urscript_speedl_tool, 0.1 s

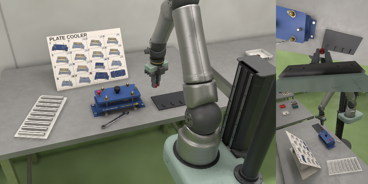R 99 723 1108, 1 100 0, 81 -1 59, 16. Camera 856, 1 57 82, 100 -2 0

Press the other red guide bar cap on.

speedl(in_tool([0.185, -0.157, -0.065, -0.01, -0.01, -0.23]), a=5)
rq_move(255)
